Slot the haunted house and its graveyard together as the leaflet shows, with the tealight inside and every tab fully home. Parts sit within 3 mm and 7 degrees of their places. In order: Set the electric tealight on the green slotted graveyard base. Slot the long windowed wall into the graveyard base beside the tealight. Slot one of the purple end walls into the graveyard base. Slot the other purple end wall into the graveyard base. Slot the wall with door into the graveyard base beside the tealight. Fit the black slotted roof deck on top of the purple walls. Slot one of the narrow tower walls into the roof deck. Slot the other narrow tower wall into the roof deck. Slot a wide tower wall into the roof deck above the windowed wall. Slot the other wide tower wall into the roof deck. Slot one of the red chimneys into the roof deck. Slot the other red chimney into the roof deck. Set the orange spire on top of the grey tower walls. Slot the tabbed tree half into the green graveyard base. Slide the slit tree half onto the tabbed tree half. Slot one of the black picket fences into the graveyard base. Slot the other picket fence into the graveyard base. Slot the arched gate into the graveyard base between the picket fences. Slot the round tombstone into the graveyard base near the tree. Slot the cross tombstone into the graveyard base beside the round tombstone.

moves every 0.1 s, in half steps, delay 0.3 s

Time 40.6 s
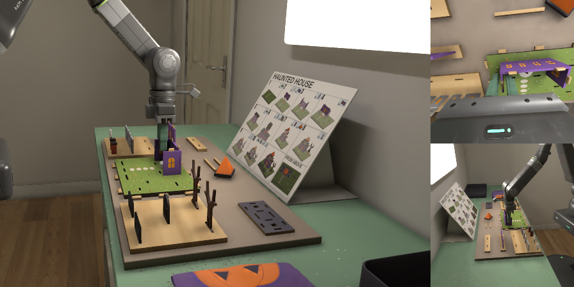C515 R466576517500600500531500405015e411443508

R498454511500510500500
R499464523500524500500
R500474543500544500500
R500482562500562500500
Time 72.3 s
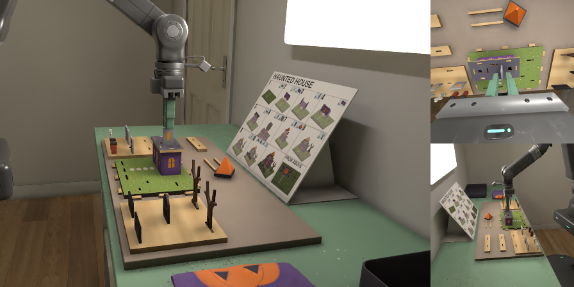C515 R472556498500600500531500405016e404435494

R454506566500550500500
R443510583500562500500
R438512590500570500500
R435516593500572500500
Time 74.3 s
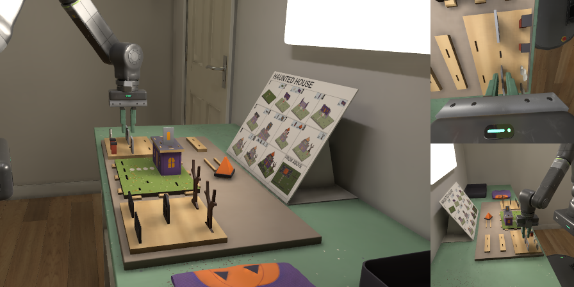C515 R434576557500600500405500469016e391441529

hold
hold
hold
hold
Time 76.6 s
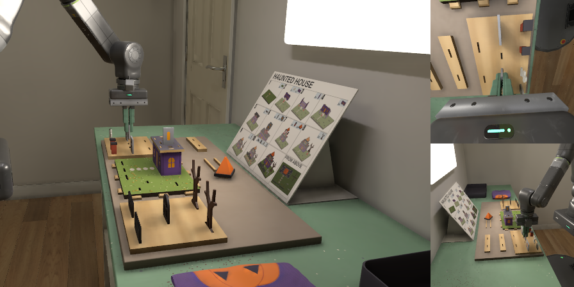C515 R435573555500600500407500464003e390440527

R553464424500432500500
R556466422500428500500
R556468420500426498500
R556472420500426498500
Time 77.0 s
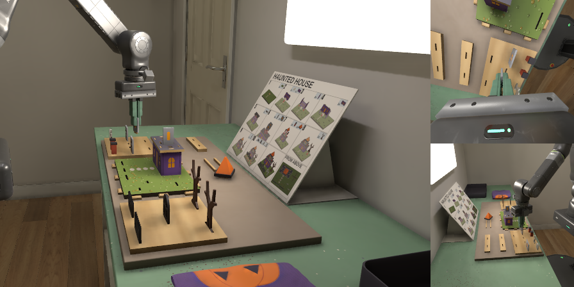C515 R444566543500600500427500432003e392435518

R554476422498428498500
R554484422498428500500
R553490424500428500500
R545496434500438500500
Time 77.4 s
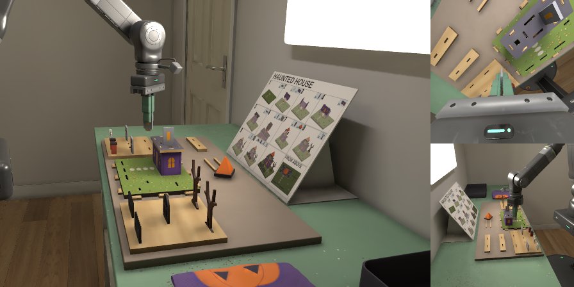C515 R456559526500600501472501404003e395433507

R534498449500452498500
R521500466500470498500
R510502481500482498500
R503504493
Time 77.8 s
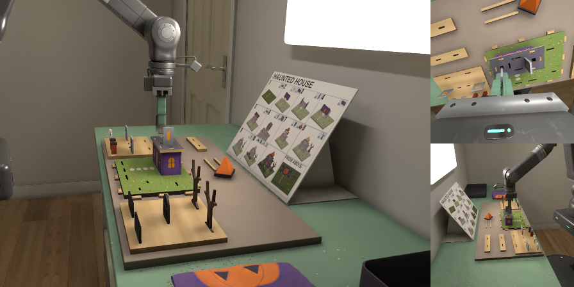C515 R466558511499600501520501402003e401434500

R500506498
hold
R498504500
hold
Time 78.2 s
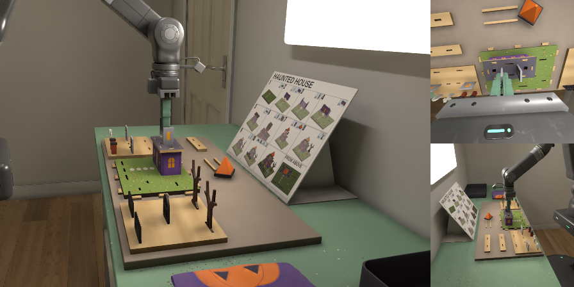C515 R469559508500600500531500405003e403435499

hold
hold
hold
hold
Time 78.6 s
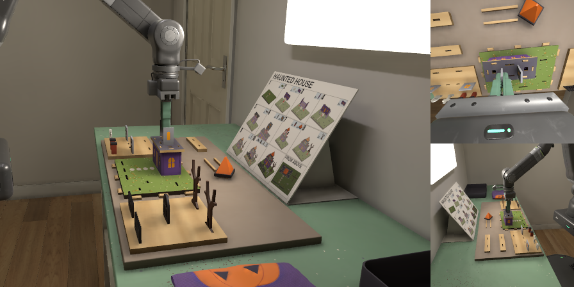C515 R469559508500600500531500405003e404435499

hold
R496498501
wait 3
R500500500
R500504498
R500508498
R498508498
R498508500
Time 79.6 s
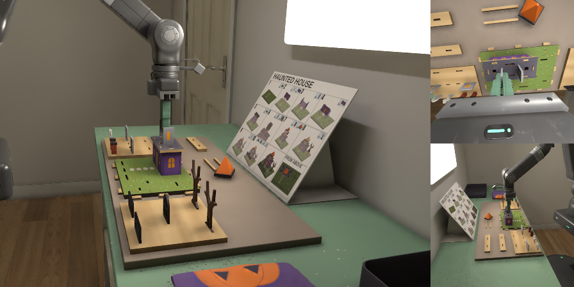C515 R469559508500600500531500405003e403435499

R498508500
R498508500
hold
hold
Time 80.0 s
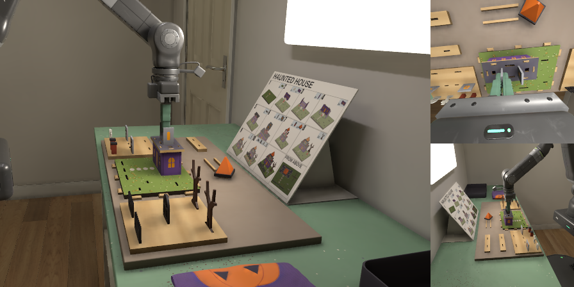C515 R469561508500600500531500405003e405436499

R498500498500500500513
hold
hold
hold
hold
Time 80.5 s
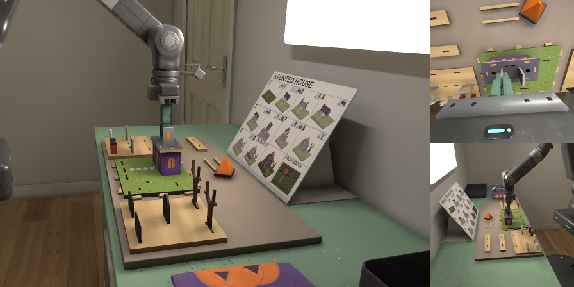C515 R469562508500600500531500405003e405437500

hold
hold
hold
hold
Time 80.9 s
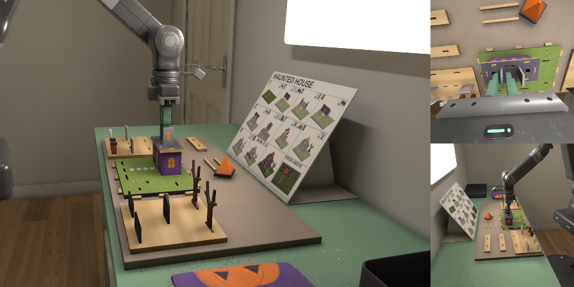C515 R469563508500600500531500405016e405437500

hold
hold
hold
R498484500
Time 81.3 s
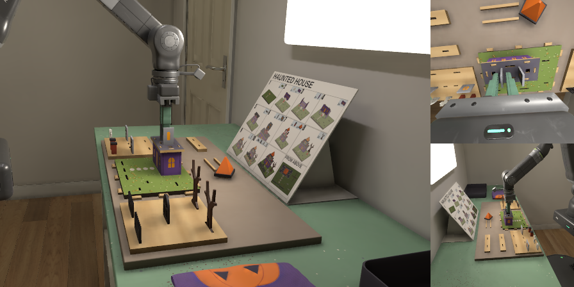C515 R469563508500600500531500405016e405437500

R498468500
R498458500
R498460500
R493470506500510500500
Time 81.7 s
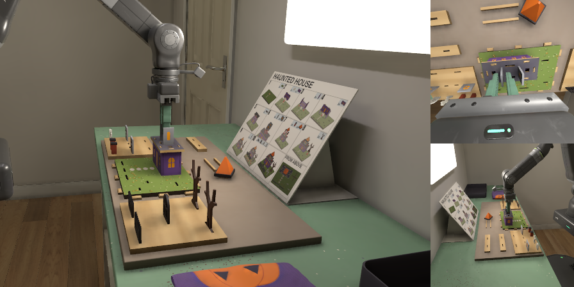C515 R469561508500600500531500405016e405436499

R483484514500524500500
R471496525500544500500
R459504536500562500500
R453512544500576500500
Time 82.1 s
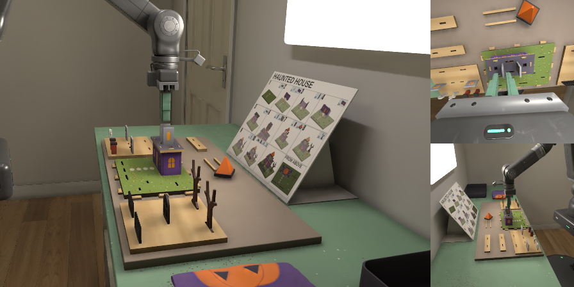C515 R468554509500600500526500403016e400433498

R445520547500584500500
R446524549500586500500
R446526551500588500500
R446530549502588502500
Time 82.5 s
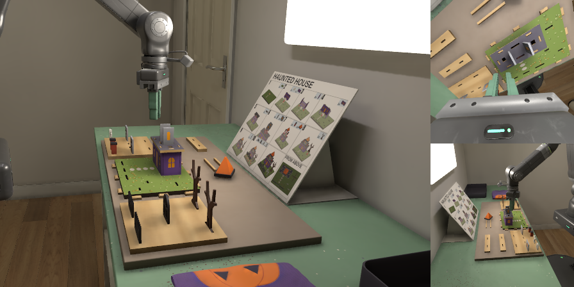C515 R460555517500600500479500402016e396432501

R445532547502586500500
R454534541500574500500
R464534533500556500500
R476536520502538500500
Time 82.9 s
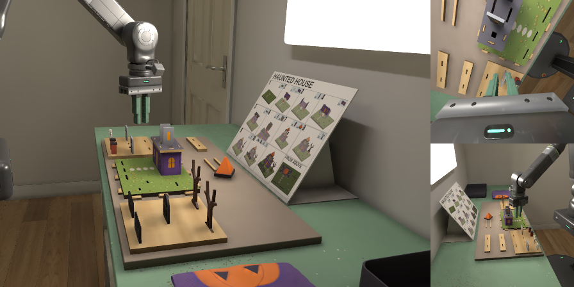C515 R448562528500600500424500435016e393432507

R486536511502522500500
R495536503
R498536500500502500500
R498532498
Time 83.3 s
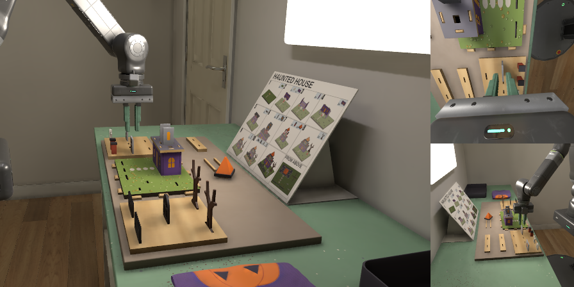C515 R442569534501600500406500467016e392434513

R498528498
R500518498
R500510498
hold
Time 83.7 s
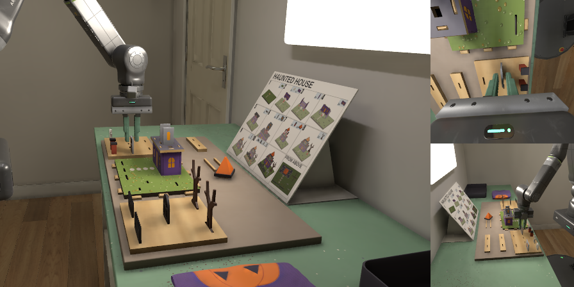C515 R441577535500600500405500469016e397438518

R498500498
hold
hold
R500498498500500500484
hold
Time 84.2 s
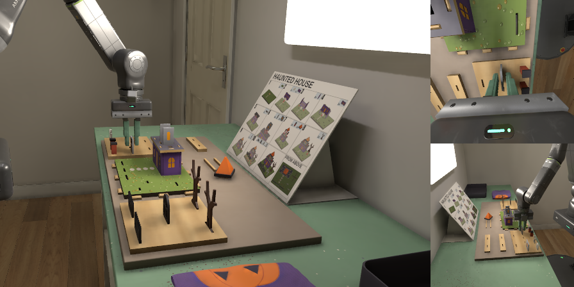C515 R441579534500600500405500469016e399440519

hold
hold
hold
hold
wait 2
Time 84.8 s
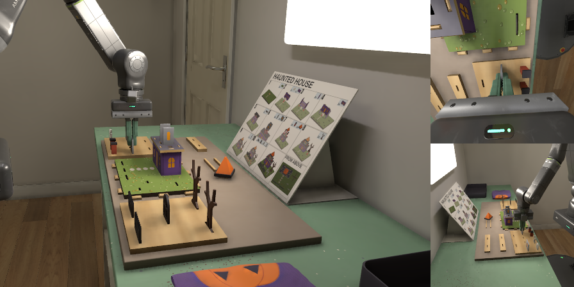C515 R441579534500600500405500469003e399440519

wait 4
R500482498
R499464496
R506450490
R517442484
R532434470
R546430457
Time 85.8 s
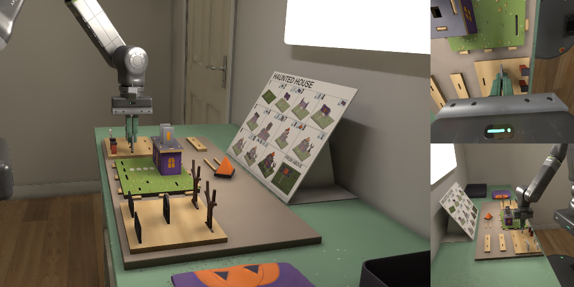C515 R442576534500600500405500469003e397438517

R558428448
R563430445
R565436442
R567444442
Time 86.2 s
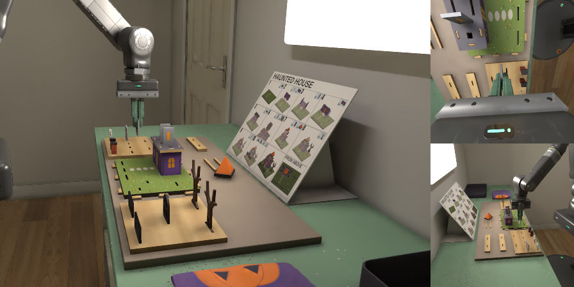C515 R448562528500600500405500469003e392432508

R567456442
R563470445
R553484453
R541496462
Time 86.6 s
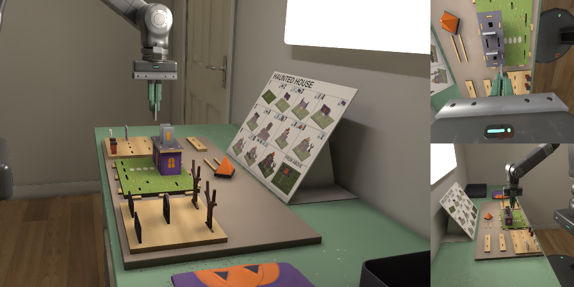C515 R462549516500600500405500469003e393430499

R525510476
R513524487
R503540493
R495554495
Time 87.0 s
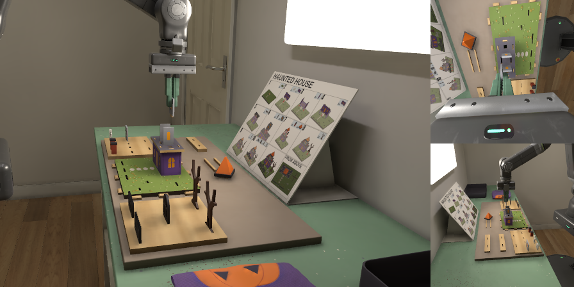C515 R474545506500600500405500469003e399432496

R491552498
R492540500
R496522499
R498510498
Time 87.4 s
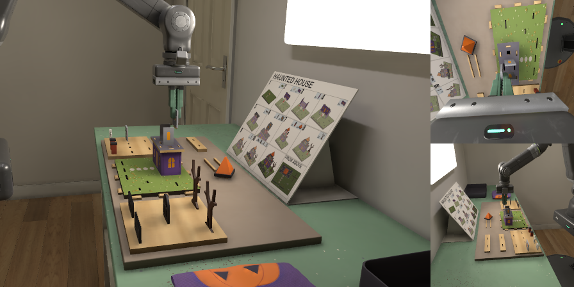C515 R475553504500600500405500469003e404435496

R498504500
hold
hold
hold
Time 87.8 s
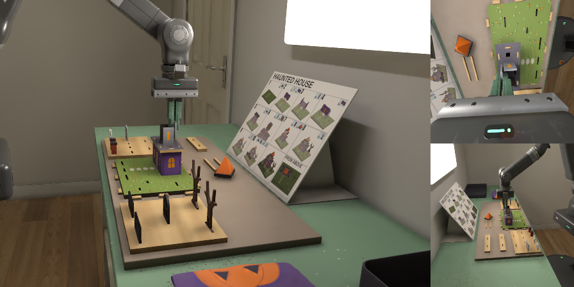C515 R475559504500600500405500469003e407437497

R496500499
R494502499
R494504499
R496506499
R498510498
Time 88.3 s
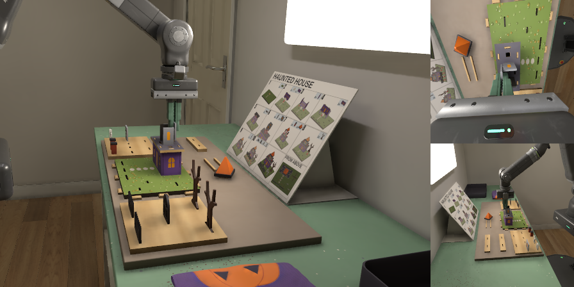C515 R474560504500600500405500469003e407437498

R498510500
R498508500
hold
hold
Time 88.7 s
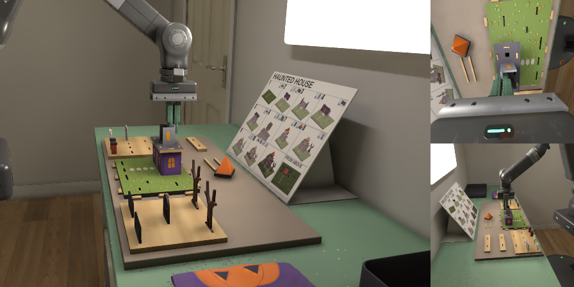C515 R474562504500600500405500469003e408438498

R498500498500500500513
hold
hold
hold
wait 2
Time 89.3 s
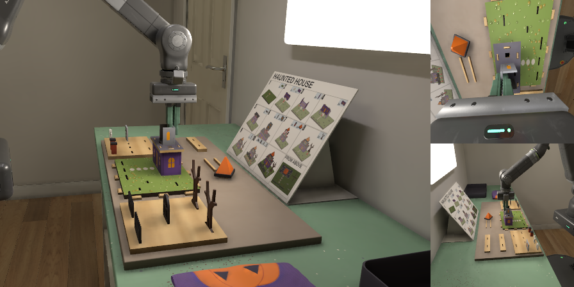C515 R474562504500600500405500469003e408438498

R498484500
R498468500
R498458500
R498460500
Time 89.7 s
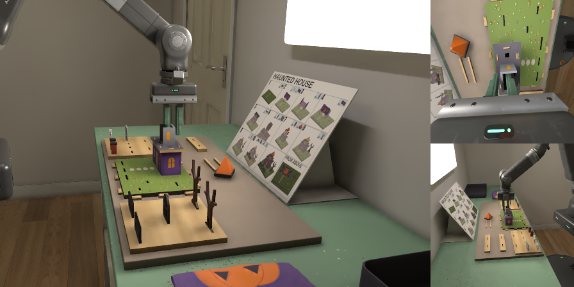C515 R474562504500600500405500469016e409438498

R492470510
R481480525
R467490544
R455496564
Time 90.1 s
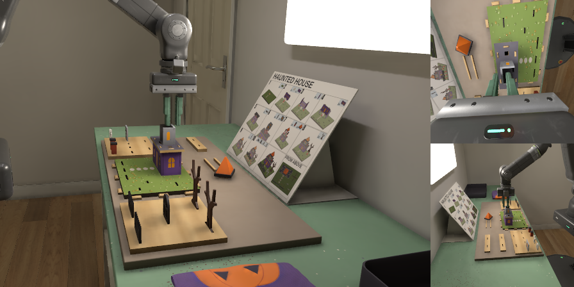C515 R474555504500600500405500469016e404435497

R446504578
R440510586
R436514586
R438514586
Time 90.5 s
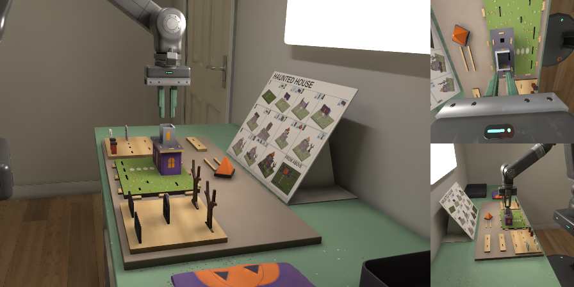C515 R468553513500600500405500469016e399433500

R438518586
R438520588
R438524588
R438524588
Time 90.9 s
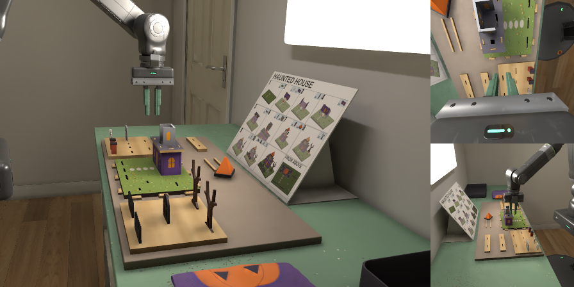C515 R455556531500600499405500469016e393432508

R438526586
R439526584
R449528571
R459530554
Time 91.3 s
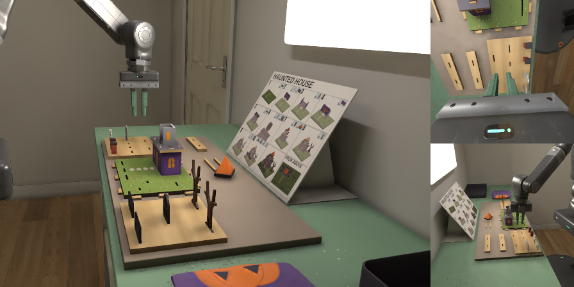C515 R443561550500600499405500469016e389434518

R475530534
R486532520
R493534506
R496534501
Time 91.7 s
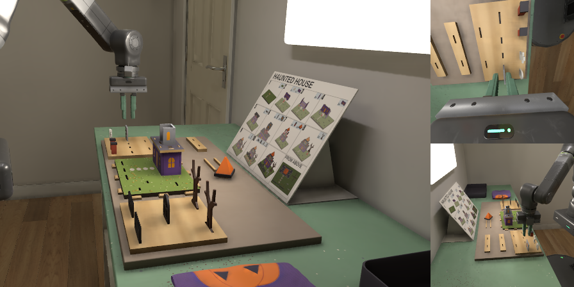C515 R432567566500600499405500469016e385438528

R500532498
R500528498
R499518496
R500510498
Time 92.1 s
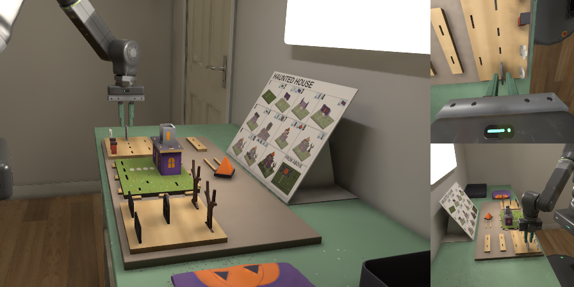C515 R430574569500600499405500469016e387442533

R500502498
hold
hold
hold
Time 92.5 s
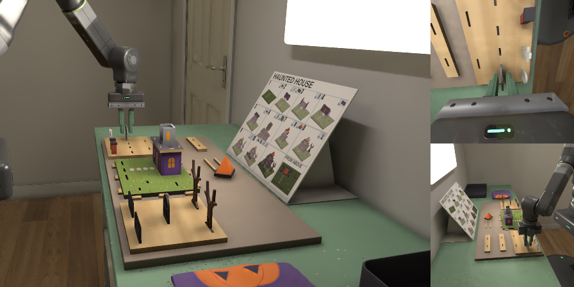C515 R430579569500600500405500469016e389444536

R500498498500500500484
hold
hold
hold
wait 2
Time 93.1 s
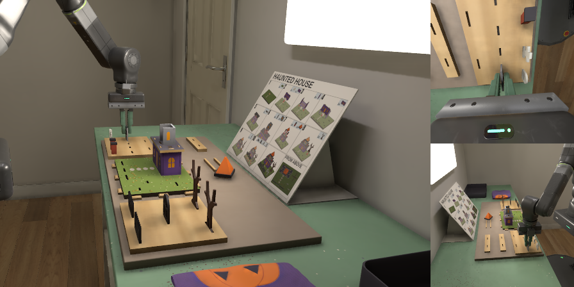C515 R430579569500600500405500469003e389445536

R498484498
R499470496
R505460485
R512458471
R524454451
